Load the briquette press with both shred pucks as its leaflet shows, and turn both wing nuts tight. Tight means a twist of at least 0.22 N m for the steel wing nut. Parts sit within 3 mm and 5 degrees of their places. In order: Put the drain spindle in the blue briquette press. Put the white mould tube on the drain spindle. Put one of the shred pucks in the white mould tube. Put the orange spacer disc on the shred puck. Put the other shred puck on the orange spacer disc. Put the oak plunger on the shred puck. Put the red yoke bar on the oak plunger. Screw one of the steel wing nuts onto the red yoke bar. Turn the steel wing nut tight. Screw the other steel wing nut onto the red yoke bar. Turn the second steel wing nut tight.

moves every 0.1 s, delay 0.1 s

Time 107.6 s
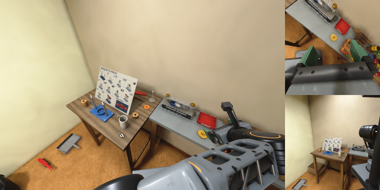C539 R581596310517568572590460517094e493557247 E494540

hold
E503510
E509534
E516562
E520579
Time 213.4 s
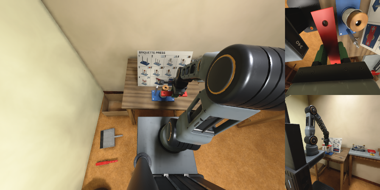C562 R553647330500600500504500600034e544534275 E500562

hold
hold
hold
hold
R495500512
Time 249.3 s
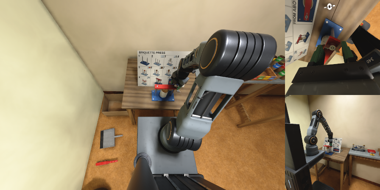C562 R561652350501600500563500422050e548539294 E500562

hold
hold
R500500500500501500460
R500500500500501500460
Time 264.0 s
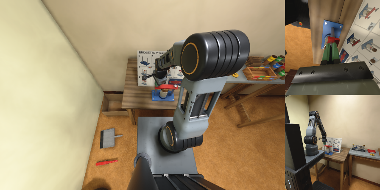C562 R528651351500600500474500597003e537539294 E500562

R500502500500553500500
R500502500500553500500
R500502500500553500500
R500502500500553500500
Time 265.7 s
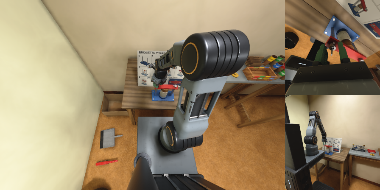C562 R528651351500600500568500574037e537539294 E500562

R500499500500447500500
R500499500500447500500
R500500501500446500500
R501500500500446500500
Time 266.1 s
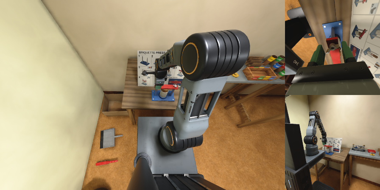C562 R528651351500600500492500600050e537539294 E500562

R500500500500446501500
R500500500500447501500
R500500500501447500500
R500500500501450500500
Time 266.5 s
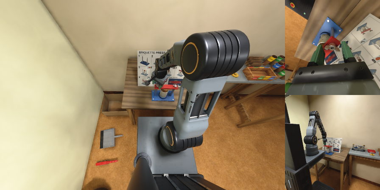C562 R528651351500600500422500562050e537539294 E500562

R500499500500469500500
hold
R500500500500499500500
hold
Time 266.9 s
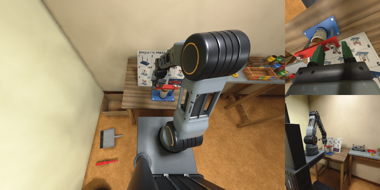C562 R528651351500600500404500528050e537539294 E500562

R500500500500500500460
R500500500500500500460
R500500500500501500460
R500500500500502500460
R500500500500506500465
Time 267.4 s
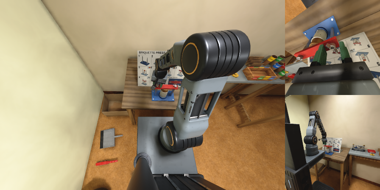C562 R528651351500600500404500529035e537539294 E500562

R500500501500524500500
R500500501500543500500
R500500500500552500500
R500500500500554500500
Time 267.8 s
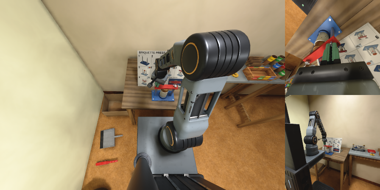C562 R528651351500600500421500561004e537539294 E500562

R500500500500554500500
R500500500500554500500
R500500500499554500500
R500500500499554500500
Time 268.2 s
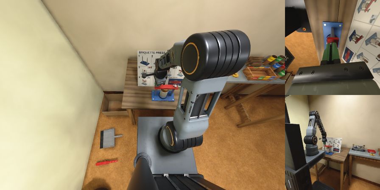C562 R528651351500600500491500600003e537539294 E500562

R500500500500554500500
R500500500500553500500
R500500501500553499500
R500500501500550499500
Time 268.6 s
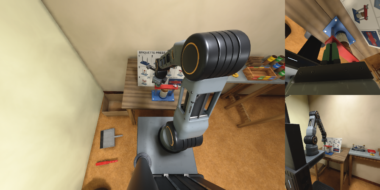C562 R528651351499600500567501574003e537539294 E500562

R500500501499531500500
R500500501499511500500
hold
hold
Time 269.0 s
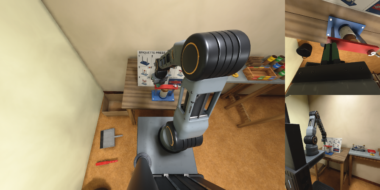C562 R528651351499600500594501534003e537539294 E500562

R500500501500499500540
R500500501500499500540
R500500501499498500540
R500500501500493500540
R500500500500475500540
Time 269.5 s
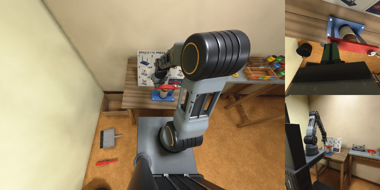C562 R528651351499600500593501536009e537539294 E500562

R500500499500456500536
R500500500500447500500
R500500500500446500500
R500500500500446500500
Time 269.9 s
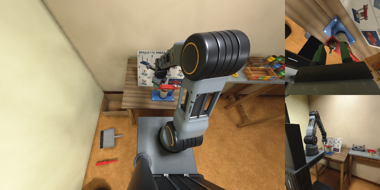C562 R528651351500600500551500586045e537539294 E500562

R500500500500446500500
R500500500500446500500
R500500500500446500500
R500500500500446501500
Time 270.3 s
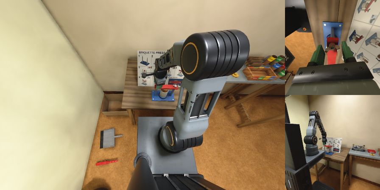C562 R528651351500600500471500596050e537539294 E500562

R500500500500446501500
R501500500500446500500
R500500500501446500500
R500500500500446500500
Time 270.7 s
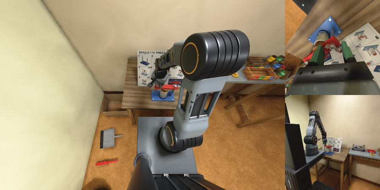C562 R528651351500600500410500543050e537539294 E500562

R500500500500446500500
R500500500500446500500
R500500500500445500500
R500500500500445501500
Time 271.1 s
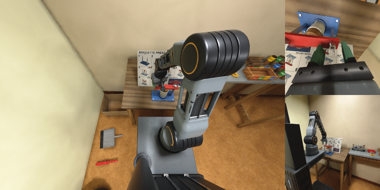C562 R528651351500600500407500462050e537539294 E500562

R500500500500446501500
R500500500500446500500
R500500500501446500500
R500500500501446500500
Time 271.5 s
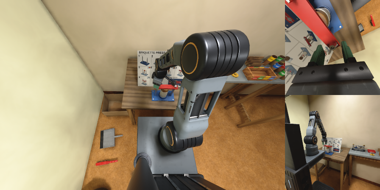C562 R527651351500600499466499406050e537539294 E500562

R501500500500446500500
R500500500500446500500
R500500500500446500500
R500500500500446500500
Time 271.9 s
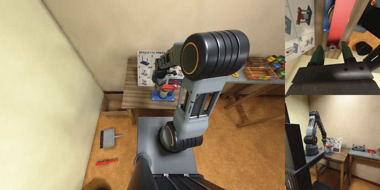C562 R528651351500600500547500412050e537539294 E500562

R500500500500450501500
R500500500500469501500
R500500500500489500500
hold
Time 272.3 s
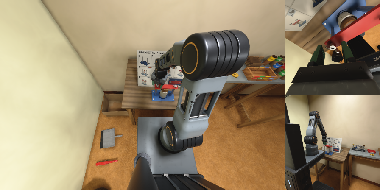C562 R528651351499600499588500452050e537539294 E500562

R500500500
R501500500500501500460
R501500500500501500460
R500500500500501500460
hold
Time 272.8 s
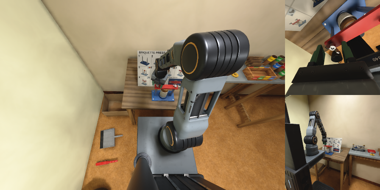C562 R528651351500600499588500452050e537539294 E500562

R500500500500505500500
R500500500500525500460
R500500500500545500465
R500500500500553500500
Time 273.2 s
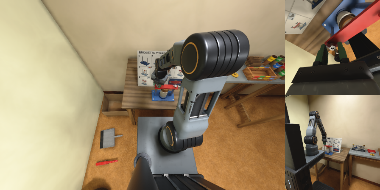C562 R528651351500600499578500438026e537539294 E500562

R500500500500554499500
R500500500500554499500
R500500500500554500500
R500500500500554500500
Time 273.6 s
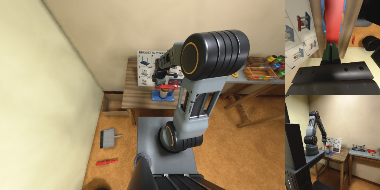C562 R528651351500600500508500400003e537539294 E500562

R500499500500555499500
R500499501500555499500
R500499501499554500500
R500499501499554500500
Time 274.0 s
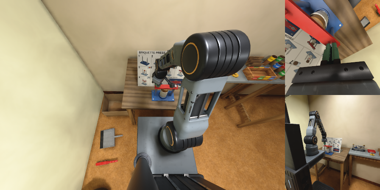C562 R528651351500600500431500427003e537539294 E500562

R500499501499555500500
R500499501499554499500
R500499501499554499500
R500499501499554500500
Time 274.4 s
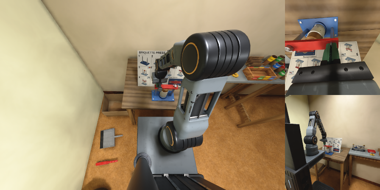C562 R528651351500600500400500501003e537539294 E500562

R500499501499554501500
R500499501499555501500
R500499501499555500500
R500499501499554500500
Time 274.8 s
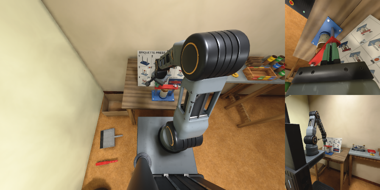C562 R528651351500600500434500575003e537539294 E500562

R500499501500554501500
R500499500500555500500
R500499500500555500500
R500499500500554500500
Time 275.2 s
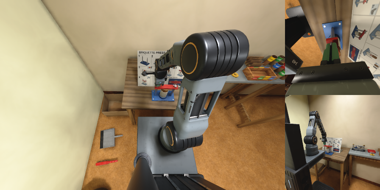C562 R528651351500600499511500599003e537540294 E500562

R500499500500554500500
R500499500500555500500
R500499500500551500500
R500499500500531500500
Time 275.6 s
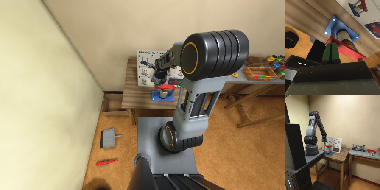C562 R528651351500600500581500558003e537540294 E500562

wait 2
R500499500500500500500
hold
R500499500500500500540
R500499500500500500540
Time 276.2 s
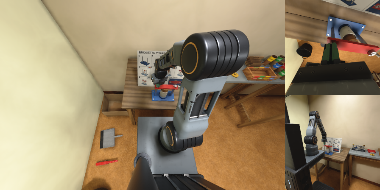C562 R528652351500600500594500534003e537539294 E500562

R500499500500500500540
R500499500500499500540
R500499500500494500538
R500500500500475500500
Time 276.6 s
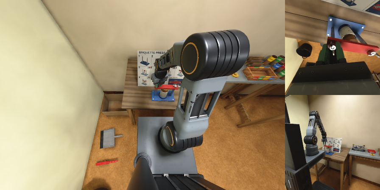C562 R528651351500600500593500536025e537539294 E500562

R500500500500456500500
R500500500500448500500
R500500500500446500500
R500500500500446501500
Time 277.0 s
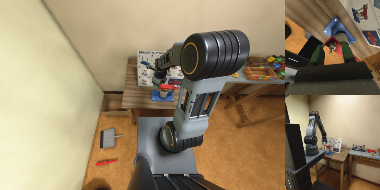C562 R527651351500600500552500585050e537539294 E500562

R501500500500446501500
R501500500500445500500
R500500500500445500500
R500500500500446500500
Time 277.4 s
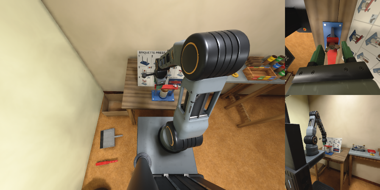C562 R528651351500600500471500596050e537539294 E500562

R500500500500446500500
R500500499500446500500
R500500500500446501500
R500500500500446501500
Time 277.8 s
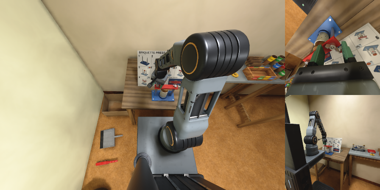C562 R528651351500600499410500543050e537539294 E500562

R500500500500446500500
R500500500501446500500
R500500500501446500500
R500500500500446500500
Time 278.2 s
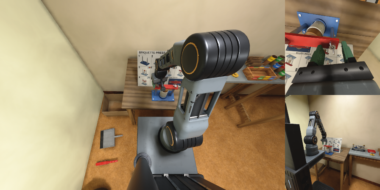C562 R528651351500600500407500463050e537539294 E500562

R500500500500446500500
R500500500500446500500
R500500500500446500500
R500500500500446500500
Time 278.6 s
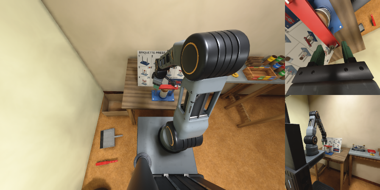C562 R528651351500600500465500406050e537539294 E500562

R500500500500446500500
R500500500500446501500
R500500500500446501500
R501500500500446500500
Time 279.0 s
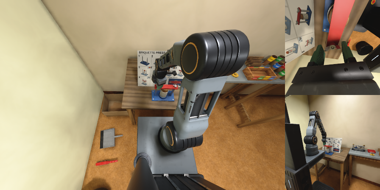C562 R527651351499600499546500411050e537539294 E500562

R500499500501449500500
R500499500501469500500
R500500500500489500500
hold
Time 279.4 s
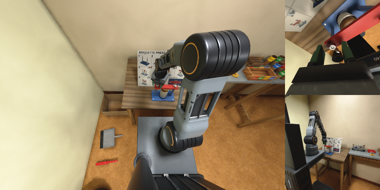C562 R528651351500600500588500452050e537539294 E500562

hold
R500500500500501500460
R500500500500501500460
R500500500500502500460
